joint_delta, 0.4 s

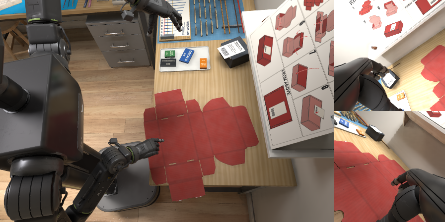R joints -23 20 -37 141 -15 -63 26, 306 -43 888, 18 14 -97, 93 29 22, 61, tips 13 -11 103, 13 89 104, 6 37 63, -8 34 56, -18 33 50. L joints -11 129 33 128 98 -59 61, 437 222 1230, 0 0 -100, -100 0 0, 81, tips 13 10 103, 18 -89 104, 3 -90 105, -11 -90 102, -24 -88 86. Torso joints 784. Base. Camera 409 -300 1723, -2 44 -90, 98 -16 -10

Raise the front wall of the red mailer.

R422485532512441506473501t500500500i500500500m500500500r499500499l500500500 L500500500501499500501500 B500500500
